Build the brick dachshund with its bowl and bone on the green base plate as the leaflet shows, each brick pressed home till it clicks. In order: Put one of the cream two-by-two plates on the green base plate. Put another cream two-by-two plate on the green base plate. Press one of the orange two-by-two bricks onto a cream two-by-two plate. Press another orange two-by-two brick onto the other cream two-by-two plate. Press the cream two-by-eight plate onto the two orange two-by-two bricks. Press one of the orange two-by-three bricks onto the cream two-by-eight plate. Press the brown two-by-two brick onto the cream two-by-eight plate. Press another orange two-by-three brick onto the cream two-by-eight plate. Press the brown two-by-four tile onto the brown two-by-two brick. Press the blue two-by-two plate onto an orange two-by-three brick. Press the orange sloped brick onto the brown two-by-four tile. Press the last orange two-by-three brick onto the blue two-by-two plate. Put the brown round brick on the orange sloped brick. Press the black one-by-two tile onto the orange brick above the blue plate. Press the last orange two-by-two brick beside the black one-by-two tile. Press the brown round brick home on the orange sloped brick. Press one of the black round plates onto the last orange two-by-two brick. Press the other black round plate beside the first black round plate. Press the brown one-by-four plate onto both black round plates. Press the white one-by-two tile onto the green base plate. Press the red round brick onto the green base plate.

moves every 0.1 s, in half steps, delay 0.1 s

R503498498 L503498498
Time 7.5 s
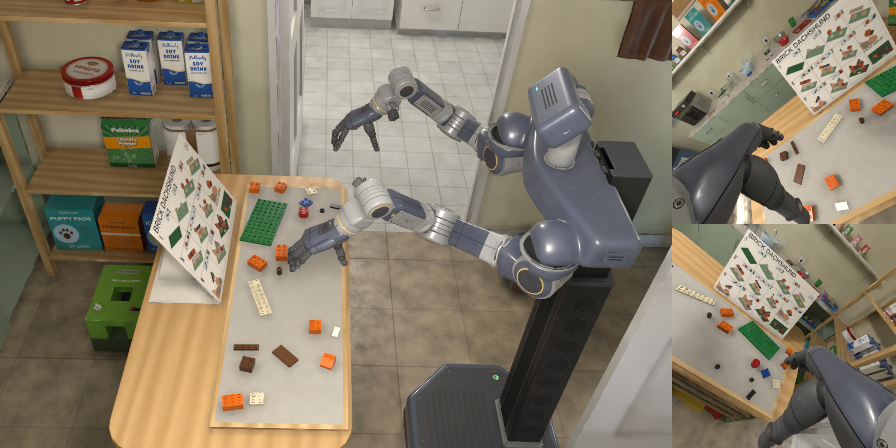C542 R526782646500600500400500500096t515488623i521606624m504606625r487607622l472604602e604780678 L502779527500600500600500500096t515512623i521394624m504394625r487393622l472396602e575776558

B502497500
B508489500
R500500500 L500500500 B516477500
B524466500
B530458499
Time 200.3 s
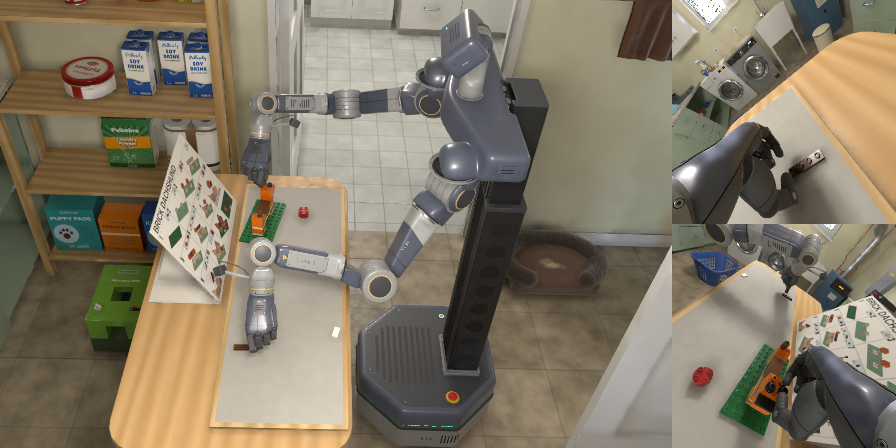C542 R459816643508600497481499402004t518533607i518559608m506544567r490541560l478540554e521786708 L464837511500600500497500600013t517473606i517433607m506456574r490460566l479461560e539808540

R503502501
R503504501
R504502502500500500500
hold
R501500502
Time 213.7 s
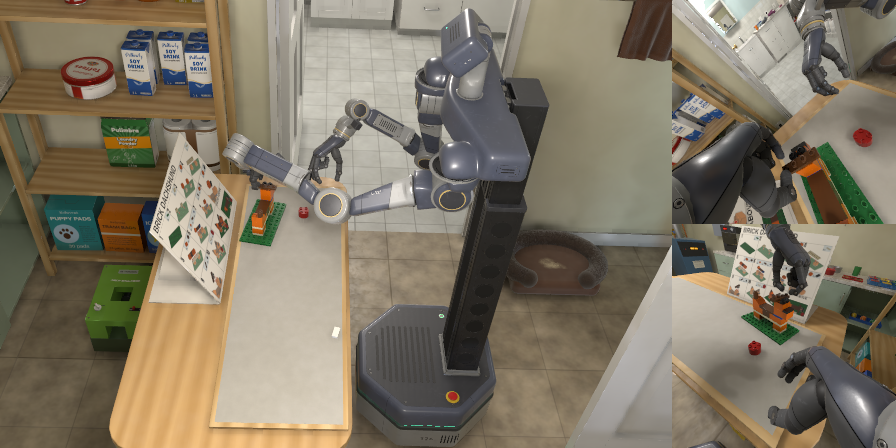C542 R507830670511587452402500478042t515518624i524575625m506575625r490540566l478539559e592828705 L455815641502600501485501401008t517469607i518437608m507456573r490459564l479461559e511779577

Lr500501501
L503498498503500501500t500496499i500504500
L514498495513500501500t500495499i500505500
L526500492522500500500t500496500i500505500
L525502490516500499500i500505500
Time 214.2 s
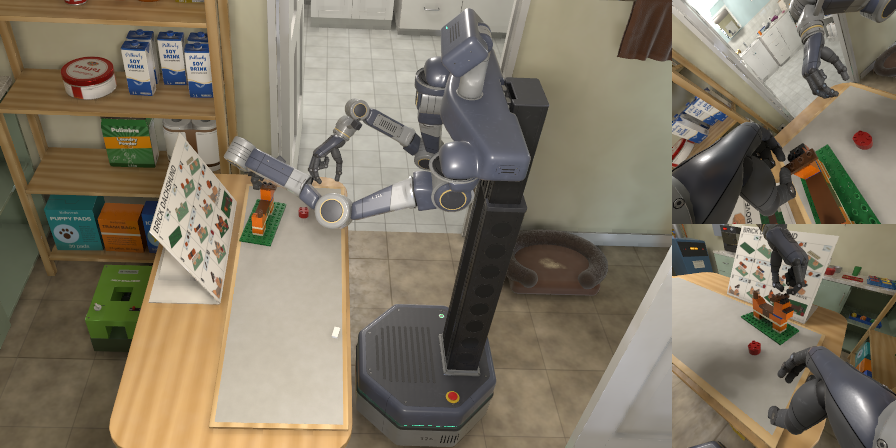C542 R507831670511587452402500478042t515518624i524575625m506575625r490540566l478539559e592828705 L457815641501600507485507401002t517466606i518441608m507456574r490460566l479461560e512782575

L517502493t500498500i500505500
L510504500i500505500
L506506501t500497500i500504500
L503508501t500497500i500503500
L502510499t500496500i500501499
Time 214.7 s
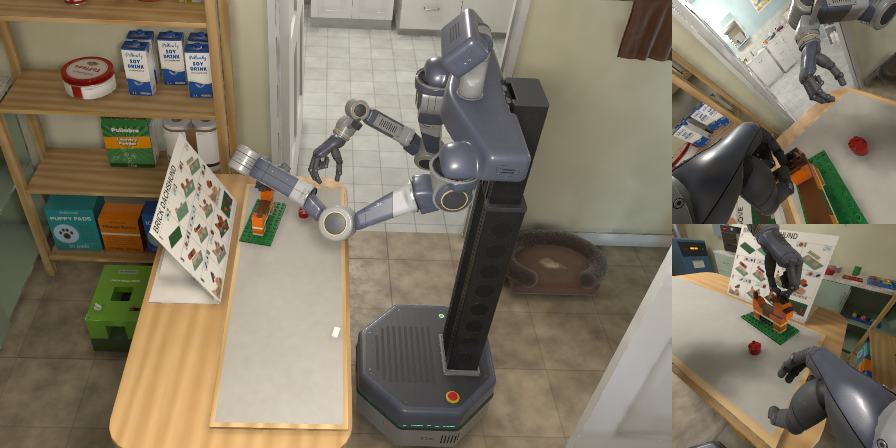C542 R507830670511587452402500478042t515518624i524575625m506575625r490540566l478539559e592828705 L460816640502599512485512402000t517462606i519447609m507456574r490460566l479461560e515788571

L503514498i500501499
L502518499t500500499i500503498
L503518501t500498498i501506497m500500499r500500499l500500498
L501520502t501495498i502508496m500500497r500500497l501500497
hold
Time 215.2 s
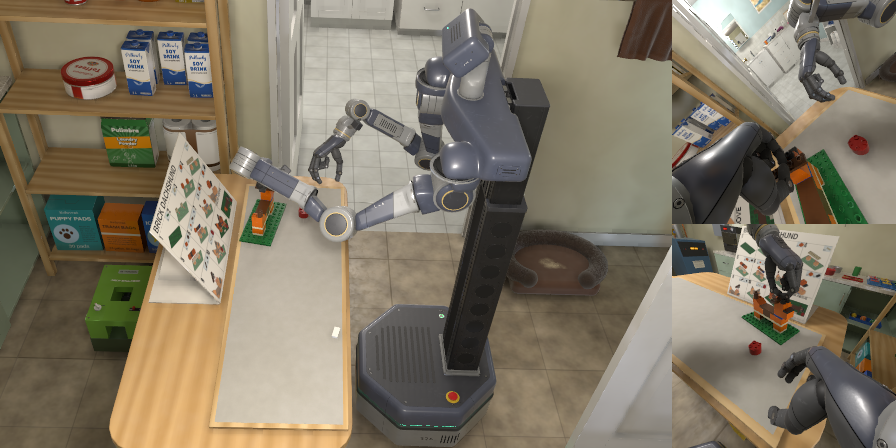C542 R507830670511587452402500478042t515518624i524575625m506575625r490540566l478539559e592828705 L460817640502599512485512402000t518460603i519448607m507456573r490460565l478461559e515788571

Li501507496m500500497r500500497l501499497
Lt499497500m500500497r500500497
Lm500500497r500500497l500500498
L503512498l500500498
L501502497t499503503i500500499m499500500r499500500l501500500
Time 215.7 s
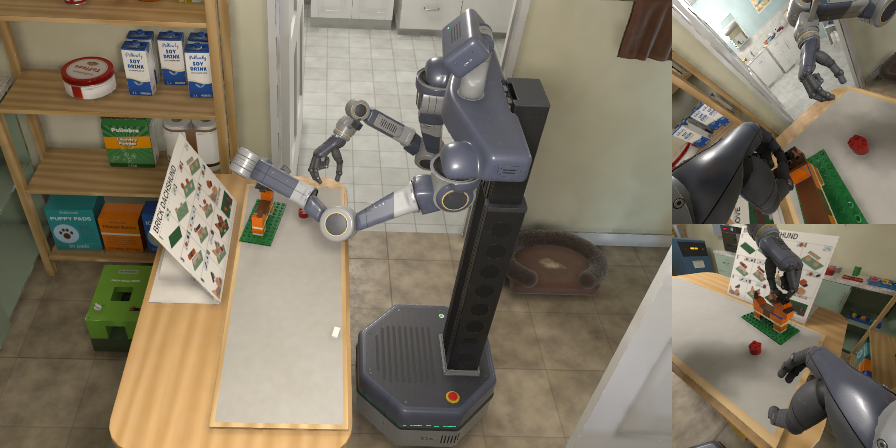C542 R508830670511587453402500478042t515518624i524575625m506575625r490540566l478539559e592828705 L460818640502599512485513402000t518459603i519448607m507456568r490460560l479460555e515789571

L502488496t499511504i499488500m500501503r500500502l500500503
L504470492t498520503i498482500m500502504r500500506
L512460482i498483501m500501504
L526478453499500498500t499510500i498490500m500499504r500500502l500500502
L538504422499502496500i499495500r500500501e520528442
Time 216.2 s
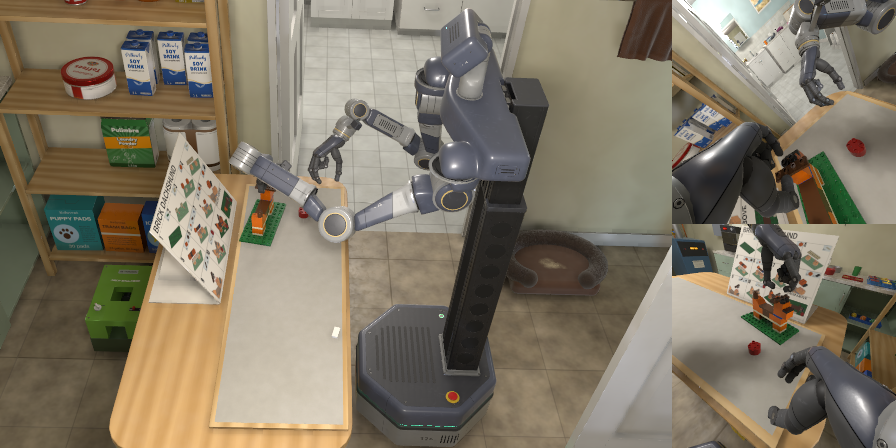C542 R507830670511587452402500478042t515518624i524575625m506575625r490540566l478539559e592828705 L461812637502599512485512402019t517477606i517430608m506458573r490460565l479460557e515787569

L544516406498502494500m500499501e529536433
L546520405497502492500l500500501e534536440
L547520406495504493500e536534446
L547520406495504493500e537528448
L546520405494504492500l501501501
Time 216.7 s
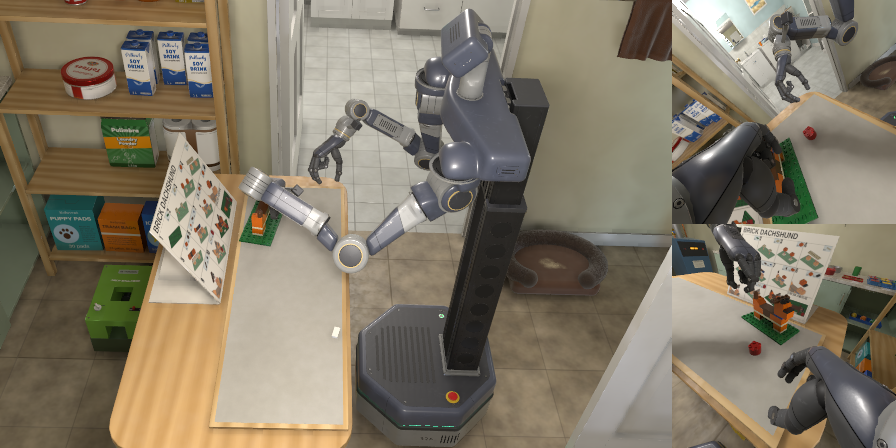C542 R507830670511587453402500478042t515518624i524575625m506575625r490540566l478539559e592828705 L473817612507599509483510402023t516479606i516426608m506456574r490460566l478460559e523797553

L546520405494504492500
L546520405494504492500e539506441
L544522406495504489500e540488424
L546520405495502489500e542476420
L547520406494502492500e544472423
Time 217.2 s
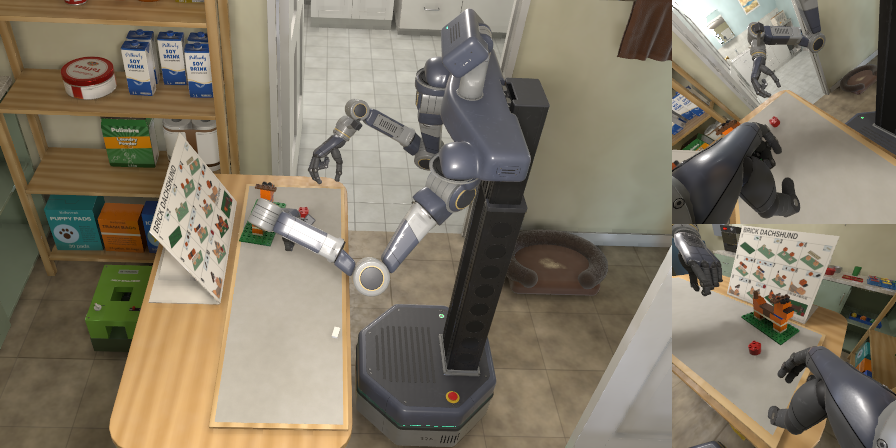C542 R507831670511587453402500478042t515518624i524575625m506575625r490540566l478539559e592828705 L486823586515599504481507402023t516479606i516426608m506456574r490460566l479461560e535801537

L545520408494504492500e545464428
L545520408494504492500e544458433
L545518408494504492500e546452436
L545520408494504492500e545446442
L544520406494502492500e542442449
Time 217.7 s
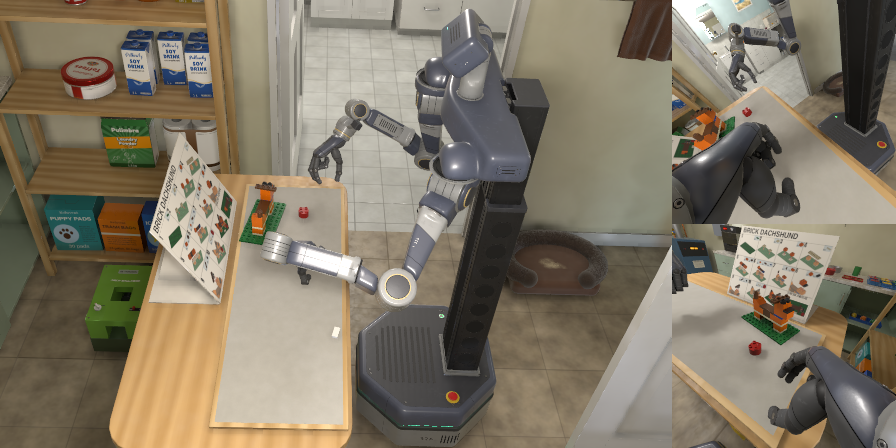C542 R507830670511587453402500478042t515518624i524575625m506575625r490540566l478539559e592828705 L498828561522597498478503402023t516479606i516426608m506456574r490460566l479461560e548791517

L544520406495502493500e541444457
L545518408495502493500e539458468
L545518410495502493500e533462474
L540518421497502495500e526472482
L534514433498502497500e524486488
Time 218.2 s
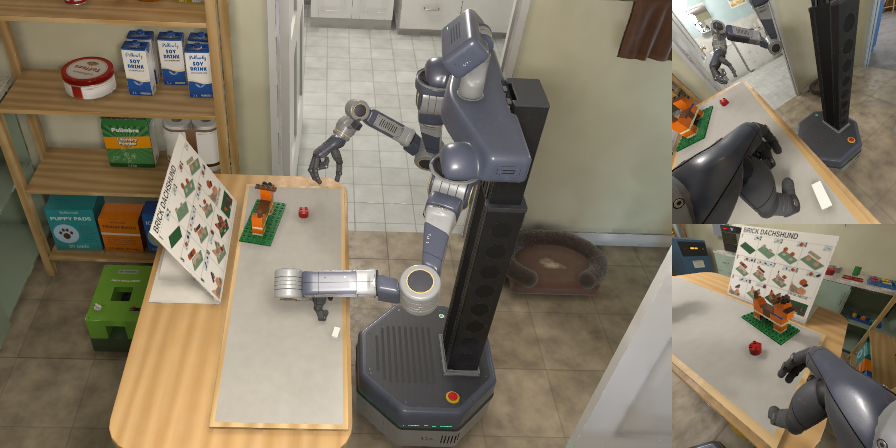C542 R507830669511587453402500478042t515518624i524575625m506575625r490540566l478539559e592828705 L510834535528596494477501403023t516479606i516426608m506456574r490460566l479461560e560778506

L527514447e515496494
L520514462e511490495
L512508482499502498500
hold
hold
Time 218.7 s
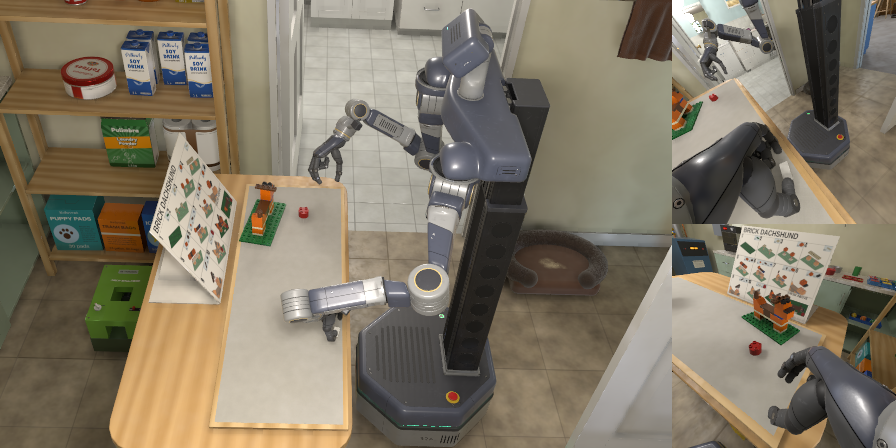C542 R507830669511587453402500478042t515518624i524575625m506575625r490540566l478539559e592828705 L516837524530595493476501403023t516479606i516426608m506456574r490460566l479461560e564775504

L501498502
hold
L502498503
L501498504
hold
hold
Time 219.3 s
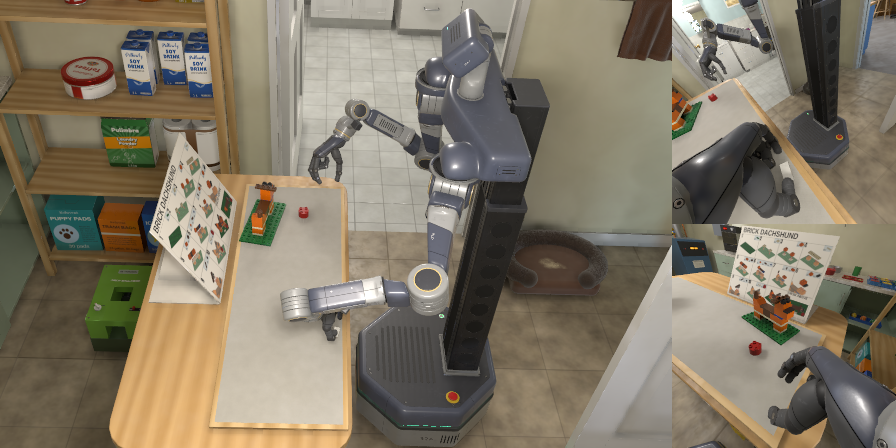C542 R507830669511587453402500478042t515518624i524575625m506575625r490540566l478539559e592828705 L515837525530595493475501403023t516479606i516426608m506456574r490460566l479461560e564775504

hold
L501512504
L500522507
L500526507
L501524504498498501500
L501520502
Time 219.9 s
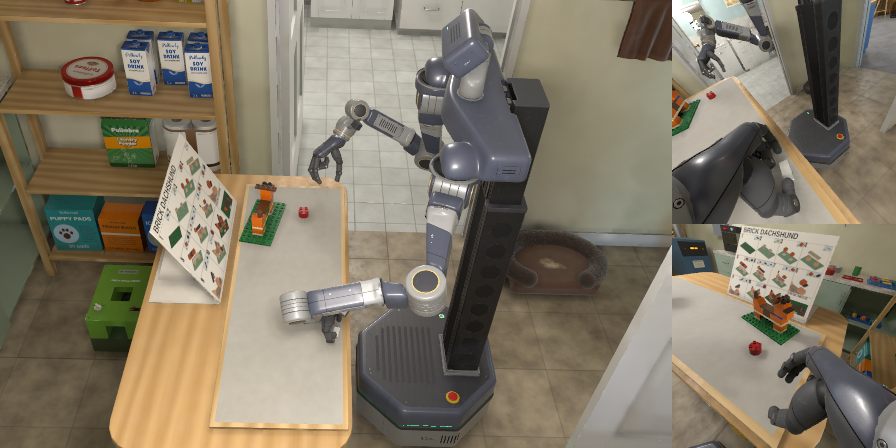C542 R507830669511587453402500478042t515518624i524575625m506575625r490540566l478539559e592828705 L515841526530595493475501403023t516479606i516426608m506456574r490460566l479461560e563777505

L501512502
L501504502
hold
hold
Lt501495500i501505500
L503496501
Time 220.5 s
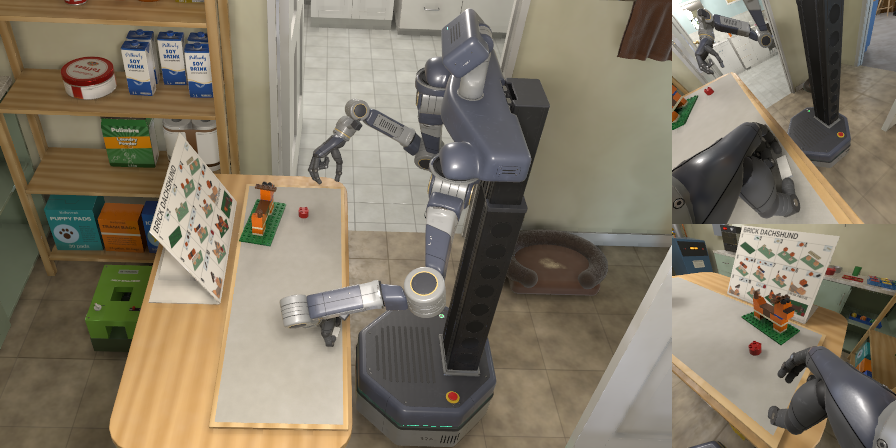C542 R507830669511587453402500478042t515518624i524575625m506575625r490540566l478539559e592828705 L515844526530595493476500403023t516479606i516427608m506456574r490460566l479461560e563779505

Li500505500
Lt500498500i500505500
Li501505500
Lt499502500i500501500
L503500501t500499499i501502499m500500498r500499498l500500498
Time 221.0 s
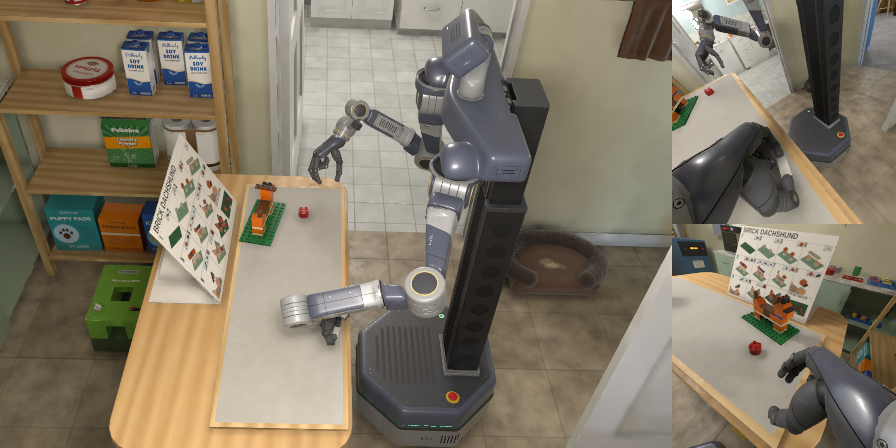C542 R507830669511587453402500478042t515518624i524575625m506575625r490540566l478539559e592828705 L515844526530595493476500403016t517476607i517433608m506456574r490460566l479461560e563779505

Lt500498498i500502498m500500497r500500497l500500497
Lt500496499i500504499m500500497r500500497
Lm500500497r500500497l501500497
Li501505499m500500497r500500497
Lm500500497r500500497l501499498
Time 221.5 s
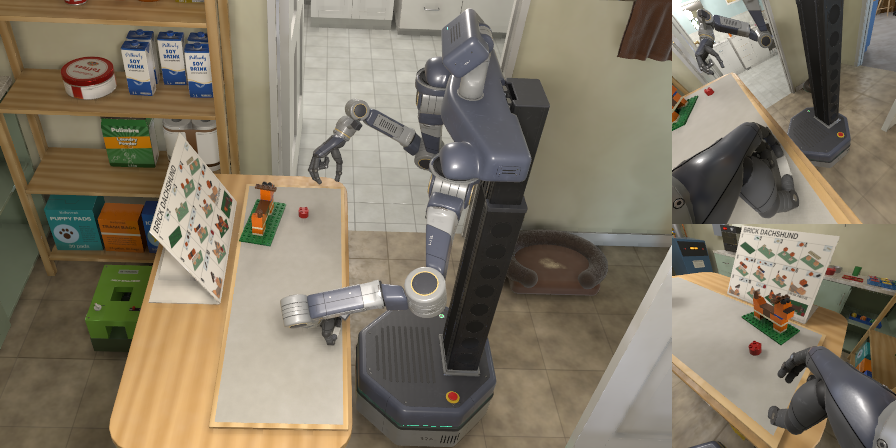C542 R507830669511587453402500478042t515518624i524575625m506575625r490540566l478539559e592828705 L515844525530595493476500403016t517475607i517433608m506456570r490460562l479461556e563779505

Lm500500497r500500497l500499498
L502496503
L502476503m500500497r499499498l500499498
L498456508500496500500e503478493
L486458536500476500500e508486494
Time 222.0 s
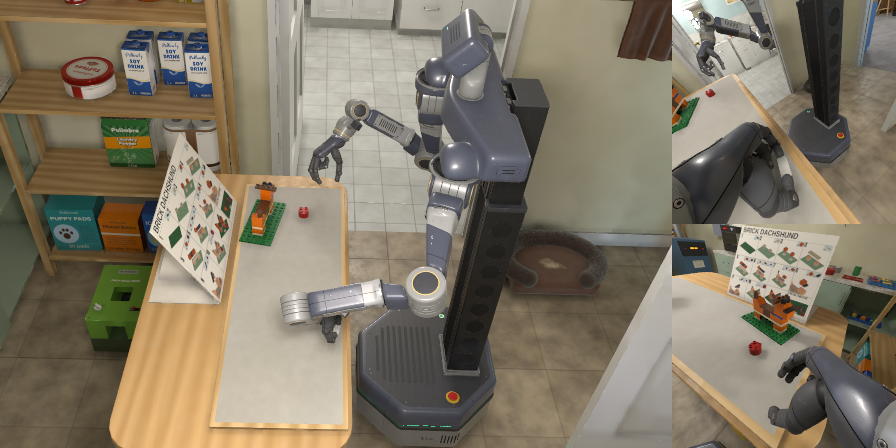C542 R507830669511587453402500478042t515518624i524575625m506575625r490540566l478539559e592828705 L515841526530595493477500403015t517475607i518433608m506456565r490460558l479460553e563778505

L474472567500454500500m500499499r500498499l500499499e515504497
L468488581500442500500e523518498
L468496581500436500500e529524499
L472498578500436500500e534524500
L473500573501436502500e537522501
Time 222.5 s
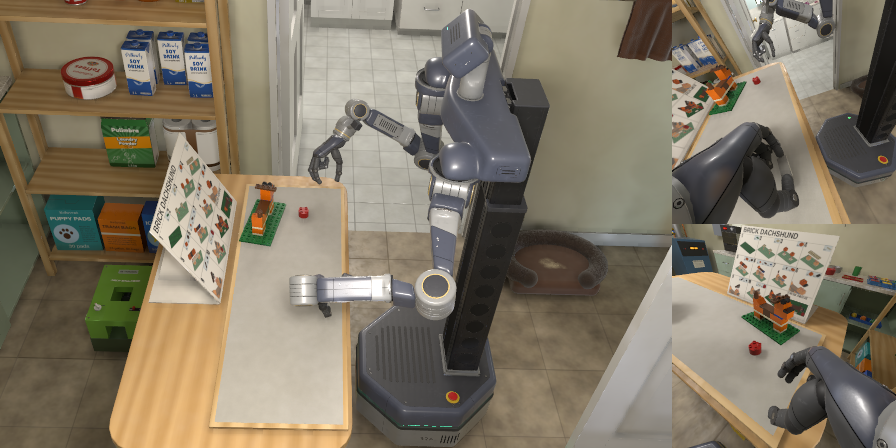C542 R507830669511587453402500478042t515518624i524575625m506575625r490540566l478539559e592828705 L507836544530595506523499403016t517475607i518433608m506455564r490458557l478458552e568779504

L475500569501436502500e537520501
L475502566501436502500e534516500
L476502563500436500500
L477500562500436500500
L479500561499436503500
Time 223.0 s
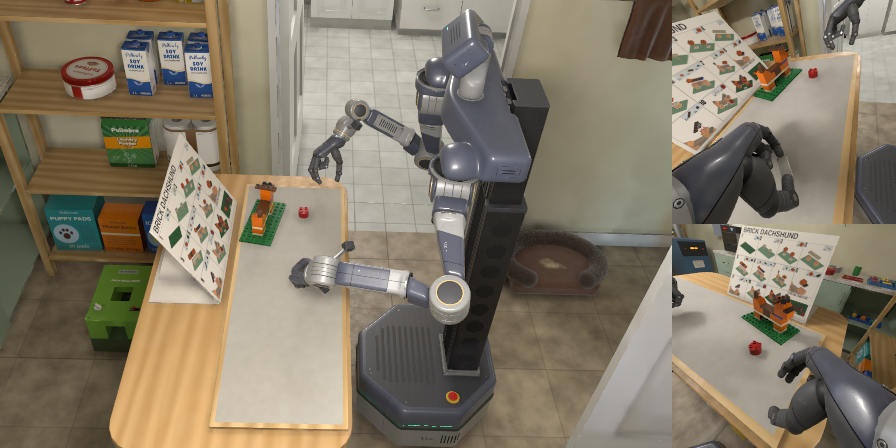C542 R507830669511587453402500478042t515518624i524575625m506575625r490540566l478539559e592828705 L499836563522595522573499432016t517475607i518433608m506455564r490458557l478458552e577783504

L482500561501436502500e502506503
L483500560500438500500e495544518
L482500561500438500500e484570533
L478498559500436500500
L477498558499436503500
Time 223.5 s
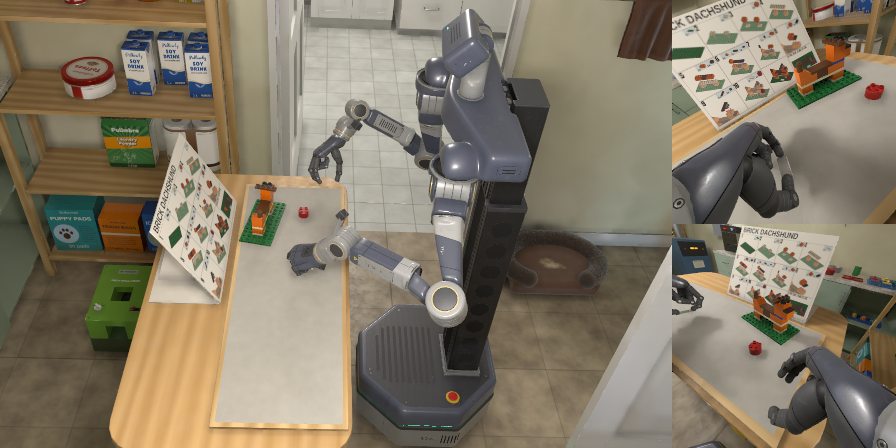C542 R507830669511587453402500478042t515518624i524575625m506575625r490540566l478539559e592828705 L493836580506595530599499483016t517475607i518433608m506455564r490458557l478458552e577791507

L477498558499434503500
L476498560498434501500
L477500562500434500500e413562595
L477502562500436500500e406544599
L477504562497438499500e401524603
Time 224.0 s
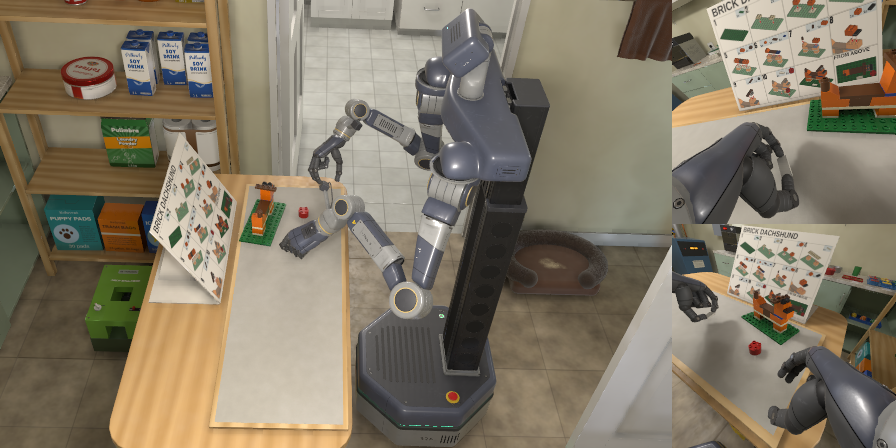C542 R507830670511587453402500478042t515518624i524575625m506575625r490540566l478539559e592828705 L486836596487595529591500542016t517475607i518433608m506455564r490458557l478458552e560812527

L478504566497438499500e394498603
L475500573500438500500e393480609
L473498577501440502500e408476620
L478498569498450501500e437478612
L482500559500460500500e457478593
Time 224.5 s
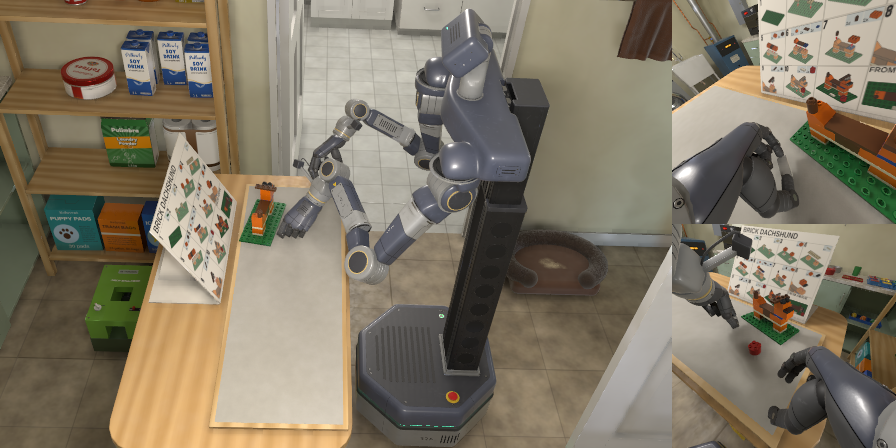C542 R507831670511587453402500478042t515518624i524575625m506575625r490540566l478539559e592828705 L478837614474595516553500585016t517475607i518433608m506455564r490458557l478458552e534811556

L486500554501468502500e454460574
L483502553501468502500e440430561
L475502552500466500500e453434572
L472506547500470500500e479460575
L477516530502484499500
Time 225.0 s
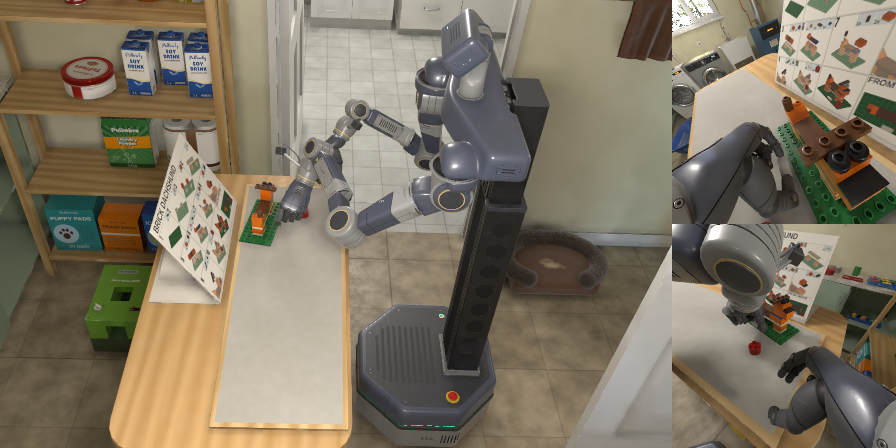C542 R507831670511587453402500478042t515518624i524575625m506575625r490540566l478539559e592828705 L472838629470595507523501597016t517475607i518433608m506455564r490458557l478458552e520799578

L484516511
L493510500501500502500
hold
hold
L502498499500500500500
